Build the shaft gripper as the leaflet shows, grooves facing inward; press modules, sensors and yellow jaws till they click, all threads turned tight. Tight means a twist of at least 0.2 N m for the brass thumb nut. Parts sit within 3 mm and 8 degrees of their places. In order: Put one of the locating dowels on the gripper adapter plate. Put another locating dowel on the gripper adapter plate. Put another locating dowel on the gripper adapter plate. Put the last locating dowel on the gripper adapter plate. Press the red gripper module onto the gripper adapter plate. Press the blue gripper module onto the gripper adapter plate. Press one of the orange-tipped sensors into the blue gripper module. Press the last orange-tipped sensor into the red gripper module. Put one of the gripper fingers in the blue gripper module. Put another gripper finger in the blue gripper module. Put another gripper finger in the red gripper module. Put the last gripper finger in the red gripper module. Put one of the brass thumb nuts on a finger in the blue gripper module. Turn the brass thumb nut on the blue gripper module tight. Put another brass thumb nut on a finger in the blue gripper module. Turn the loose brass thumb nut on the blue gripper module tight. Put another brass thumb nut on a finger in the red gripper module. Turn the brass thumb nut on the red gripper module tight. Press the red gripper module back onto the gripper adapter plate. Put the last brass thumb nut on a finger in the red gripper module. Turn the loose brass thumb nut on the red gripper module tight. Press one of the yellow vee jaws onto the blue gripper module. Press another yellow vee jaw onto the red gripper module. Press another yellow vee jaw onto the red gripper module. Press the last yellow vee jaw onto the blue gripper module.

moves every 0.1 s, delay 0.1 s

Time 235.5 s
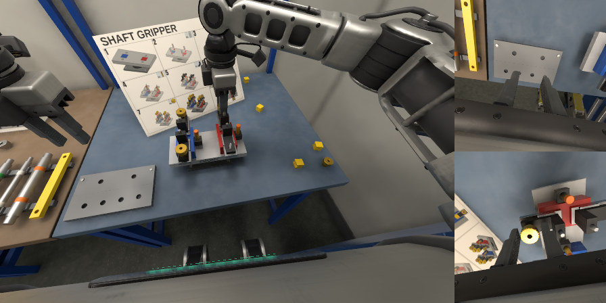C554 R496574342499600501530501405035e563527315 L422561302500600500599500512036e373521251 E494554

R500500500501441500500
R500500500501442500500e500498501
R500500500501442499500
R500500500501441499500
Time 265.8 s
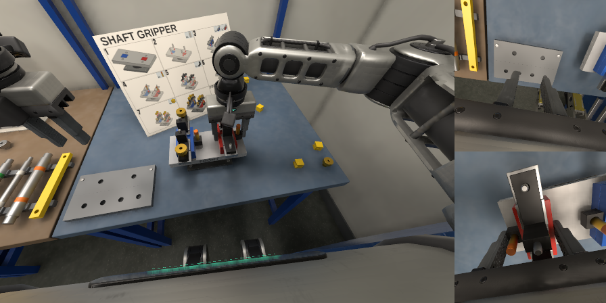C554 R502586326500600500402500482070e573533313 L422561302500600500599500512036e373521250 E494554

hold
hold
hold
R500496500
R500494500
hold
hold
R500497499
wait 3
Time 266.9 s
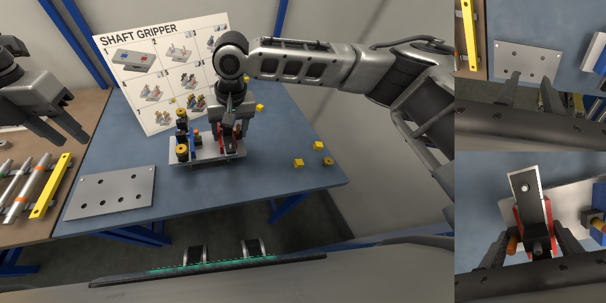C554 R502586326500600500402500482070e573533313 L422561302500600500599500512036e373521250 E494554

R500499499500500500514
R500498499
R501497500
R501499500
hold
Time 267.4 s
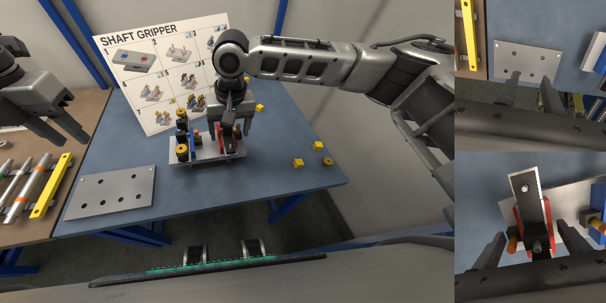C554 R502585327500600500402500482084e573533313 L422561302500600500599500512036e373521251 E494554

hold
R500489500
R500477500
R500472500
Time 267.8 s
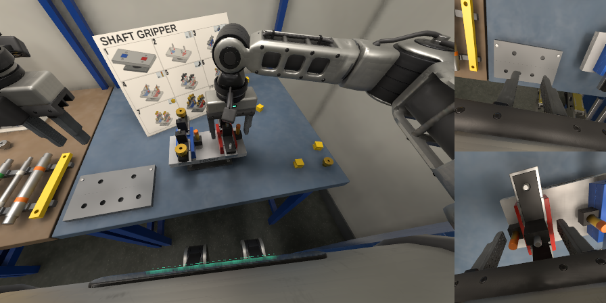C554 R502582327500600500402500482084e573532313 L422561302500600500599500512036e373521250 E494554

R501472499
R505469499500499500500
R511467498500497500466
R526473496500492500500
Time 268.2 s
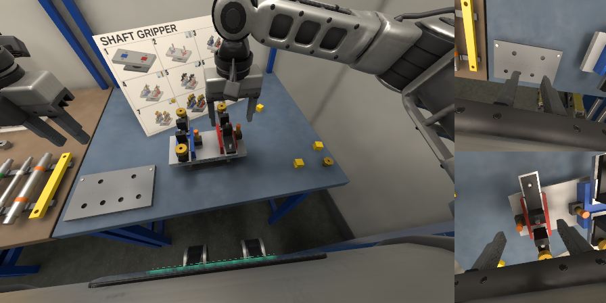C554 R504567326500600500402500480076e574525313 L422561302500600500599500512036e373521251 E494554

R540482493499488500500
R549495492499485500500e544498482
R551506491500484499500
R550514491500485499500
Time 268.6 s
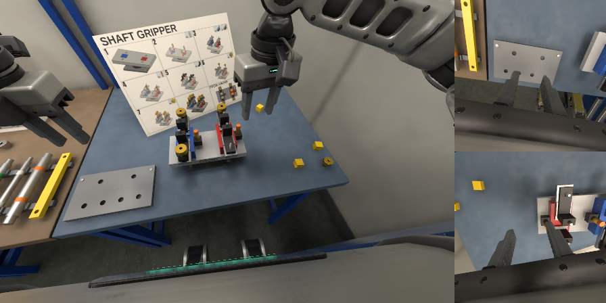C554 R521563323499600500407499463050e587524308 L422561302500600500599500512036e373521250 E494554

R549518491500486500500
R549520491499486500500
R548521491500485499500
R547522492500485499500
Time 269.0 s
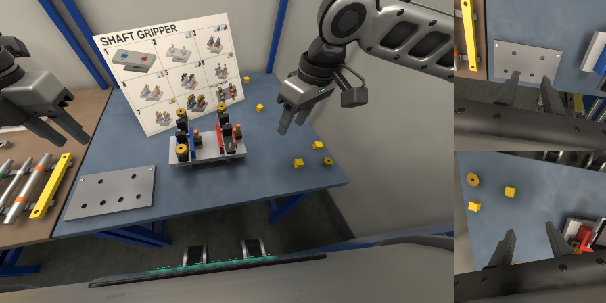C554 R544572319500600500419500442050e610529291 L422561302500600500599500512036e373521250 E494554

R547523492500486500500
R547524492500486500500
R545525491500486499500
R541526492500488499500
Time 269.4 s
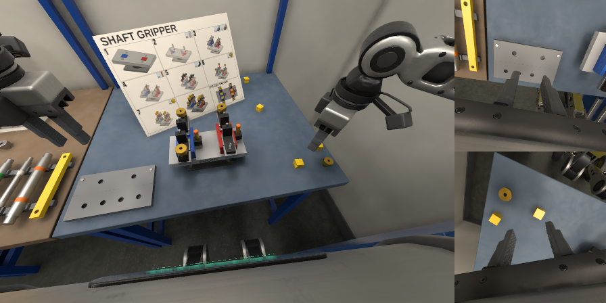C554 R564583315500600500433500426050e622531272 L422561302500600500599500512036e373521250 E494554

R536526493500489500500
R526524496500492500500
R516520497500495499500
R508512499
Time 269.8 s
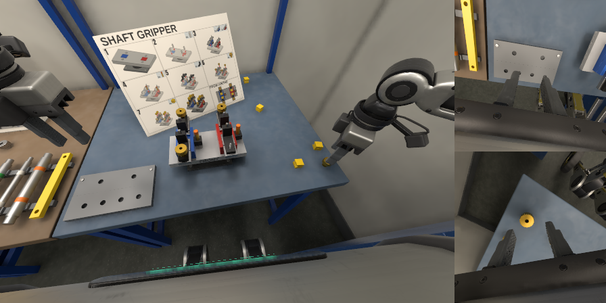C554 R576593313500600500443500418050e626530262 L422561302500600500599500512036e373521250 E494554

hold
R500500500
hold
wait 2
R499509501
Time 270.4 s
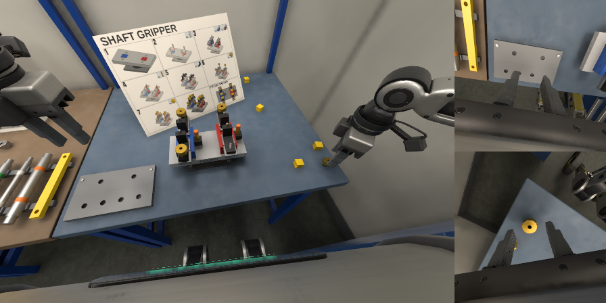C554 R577594313501600500443500418050e626530261 L422561302500600500599500512036e373521251 E494554

R499519502500500501500
R500521502
R500515501
R500508500
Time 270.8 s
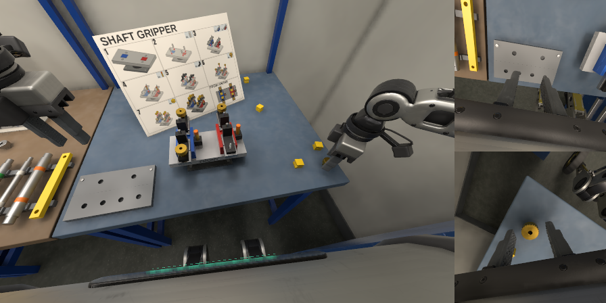C554 R577601313500600500443500418050e626532262 L422561302500600500599500512036e373521250 E494554

hold
hold
R500500500500500500460
R500500500500500500460
